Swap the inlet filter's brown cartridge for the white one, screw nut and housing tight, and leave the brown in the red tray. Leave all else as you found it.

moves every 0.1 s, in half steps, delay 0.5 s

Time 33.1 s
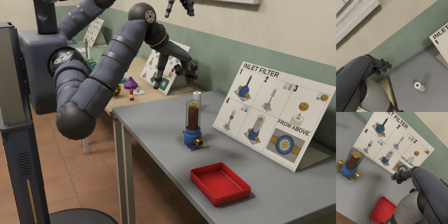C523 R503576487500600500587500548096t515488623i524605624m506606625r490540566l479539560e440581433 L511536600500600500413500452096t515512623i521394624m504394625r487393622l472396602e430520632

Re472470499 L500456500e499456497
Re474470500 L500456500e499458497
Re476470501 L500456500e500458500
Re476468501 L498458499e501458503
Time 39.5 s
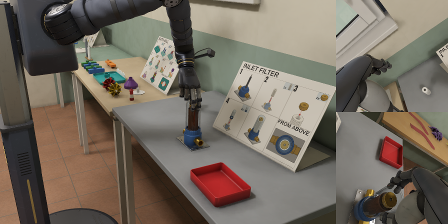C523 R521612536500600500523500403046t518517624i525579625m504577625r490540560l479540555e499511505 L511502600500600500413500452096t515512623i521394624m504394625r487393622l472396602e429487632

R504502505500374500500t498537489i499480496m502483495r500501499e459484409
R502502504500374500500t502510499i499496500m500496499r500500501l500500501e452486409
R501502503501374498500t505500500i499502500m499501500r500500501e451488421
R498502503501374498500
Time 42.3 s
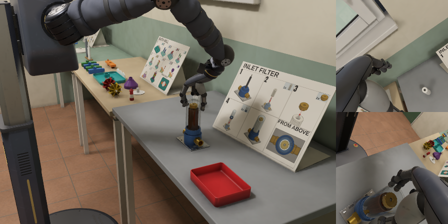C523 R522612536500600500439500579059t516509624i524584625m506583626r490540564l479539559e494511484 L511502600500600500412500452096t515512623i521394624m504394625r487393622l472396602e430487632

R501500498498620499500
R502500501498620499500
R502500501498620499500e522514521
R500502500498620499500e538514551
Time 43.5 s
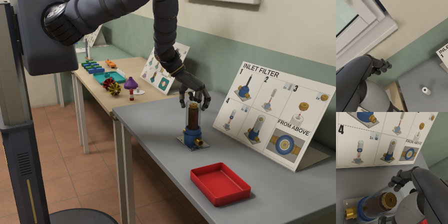C523 R522613535500600500590500457058t515510624i524584625m506583626r490540566l479539560e494507490 L511503600500600500413500452096t515512623i521394624m504394625r487393622l472396602e429488632

R501500503500540500500t500505500i500495500m500495500e501494527
R500500500500502500500t500499500i500495500m500499500
R500500500502464501500t501513499i499494499m500493498l500500499
R498500499502428501500t503533492i498484497m499483495r500500498l500500498e493492467
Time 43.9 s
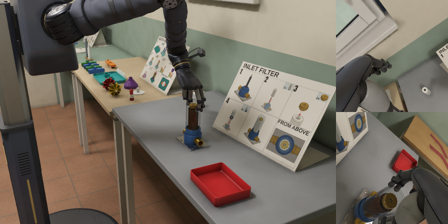C523 R521613535501600500530500405056t515511624i524583625m506582626r490540566l479539560e499513502 L511503600500600500413500452096t515512623i521394624m504394625r487393622l472396602e429487632

R500498500500404500500t505551481i497475494m499475491r500500497l501500497e490496446
R500498500500390500500t505553478i498474493m499474490
R500498500500382500500i498472493m500473491r500500497l501501497
R500498500501378498500t503548481i498474494m500475492r500500497e466480416
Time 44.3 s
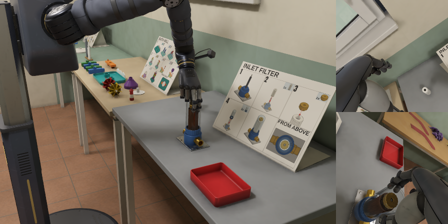C523 R522613536500600500524500403051t515513624i524579625m506579626r490540566l479539559e499511505 L511502600500600500413500452096t515512623i521394624m504394625r487393622l472396602e429487632

R500498500501378498500t502542486i498478496m500479494l500500498e458482411
R500498500500378500500t501534490i498483497m500483495r500500497l500500498
R502498501500378500500t500526494i498487498m500487497l500500498e453488422
R502500501501378498500t499517497i499491499m500491498r500501497l500501498
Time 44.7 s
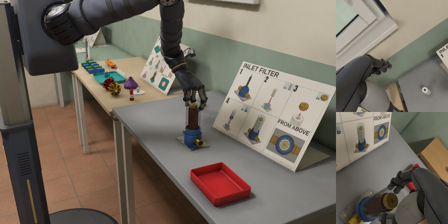C523 R522613536499600500585501447047t516516624i524578625m506578625r490540562l479539556e496509492 L511502601500600500413500452096t515512623i521394624m504394625r487393622l472396602e429487632

R502500501501378498500t499513498i499494499m500493498l500501498
R502498501500380500500t499510499i500496499m500495499r499501498
R502498501500380500500t499514498i499495499m500494499r499501499l500501499
R503500499500380500500t500523496i499491499m500490498r499502500e525516528
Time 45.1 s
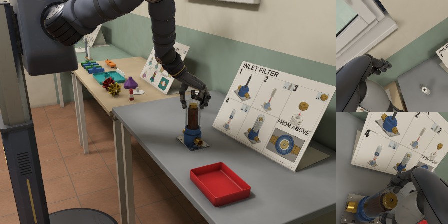C523 R521613536499600500594501533048t515515624i524577626m506578625r491540559l479540553e487506474 L511502600500600500412500452096t515512623i521394624m504394625r487393622l472396602e429488632

R503498499500378500500t502536491i498484498m500484496r500501500
R503498499500378500500t503547484i498478495m500478493
R502500501499380502500t503544485i498478495
R503500502499380502500t503542486r500501499
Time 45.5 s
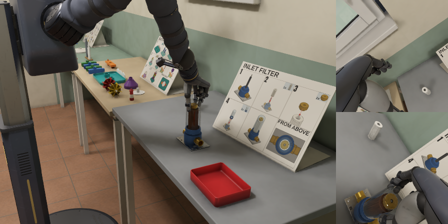C523 R521613536500600500533500594049t515513624i524577625m506578625r490541557l478541551e485503474 L511502600500600500413500452096t515512623i521394624m504394625r487393622l472396602e429487632

R502500504500382500500t502528493i498486497m499485496r500500499
R502500504500388500500t500507500i499497500m500496500r499500500
R501500503500402500500t500499500i500501500m500501500r500500501
R501500503500426500500t500498500i500502500m500502500
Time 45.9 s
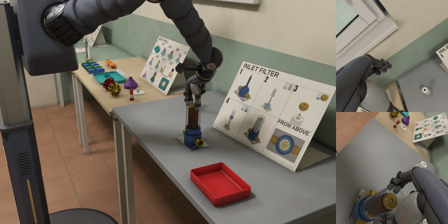C523 R521612535500600500447500585047t514515624i524577626m507578626r490542557l478541551e493509484 L511502600500600500413500452096t515512623i521394624m504394625r487393622l472396602e429487632

R501500503500452500500t500497500i500503500m500503500
R501500503500478500500t499496500i500505500m500505500r500499501l500500501
Rr500500503l500499501
Rt500499500i500502500m500502500r500498506l501498505
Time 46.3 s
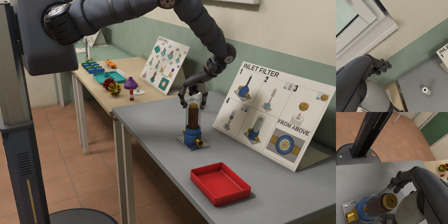C523 R521612535500600500402500520050t515513625i524579626m506579626r490543557l478542551e499513500 L511502600500600500413500452096t515512623i521394624m504394625r487393622l472396602e429487632

Rr500499504l500499503
R499500502500506500500m500499500r500500503l500499502
R499500502500520500500r500500502l500500502
R500500500498542499500e496506462
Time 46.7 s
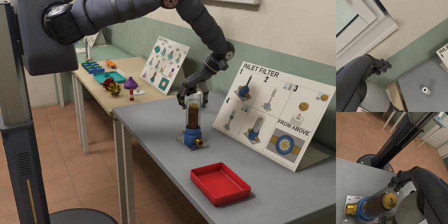C523 R522612536500600500400500498059t515509625i524583626m506584626r490542558l478541552e500513505 L511502600500600500413500452096t515512623i521394624m504394625r487393622l472396602e429487632

R498500499500572500500r500500502
R499500497500596500500r500500502l500500502
R499498497500610500500
R498498499500618500500r500499501
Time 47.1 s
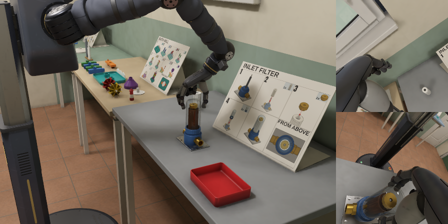C523 R522612536500600500400500505059t515510625i524584626m506584626r490541563l478540556e500513504 L511502600500600500413500452096t515512623i521394624m504394625r487393622l472396602e429487632

R499498502503620499500l501500501
R499498502501620498500
R499498502500620500500
R500498500501622498500
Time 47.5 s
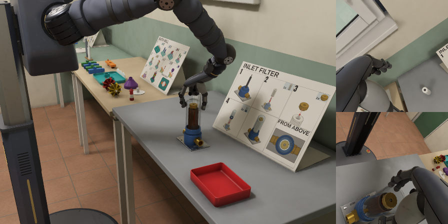C523 R522613536500600499423501564059t515510625i524584626m506584626r490541565l478540558e496512489 L511502600500600500412500452096t515512623i521394624m504394625r487393622l472396602e429488632

R500500500501622498500
R500500500500620500500
R503500499498620499500
R503500499498620499500
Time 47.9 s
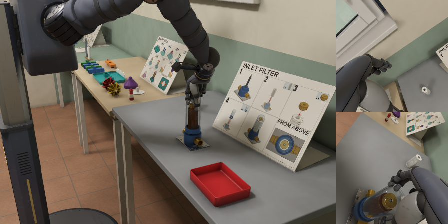C523 R521612536499600500501500600059t515510625i524584626m506584626r490540566l479540559e487506475 L511502600500600500413500452096t515512623i521394624m504394625r487393622l472396602e429488632

R503500499498620499500e536518547
R503500499498620499500
R502500501498620499500e547506600
R501500506497620501500
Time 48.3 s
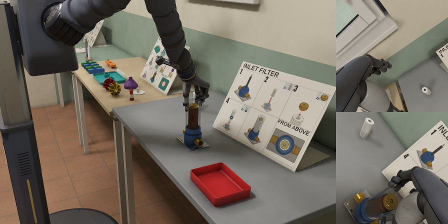C523 R521612536499600501579500562059t515510625i524584626m506584626r490540566l479540559e484503472 L511502600500600500413500452096t515512623i521394624m504394625r487393622l472396602e429488632

R503500507498620499500e536526583
R501502506500620500500
R501502503500612500500
R501500503500598500500t500504500i500495500m500494500
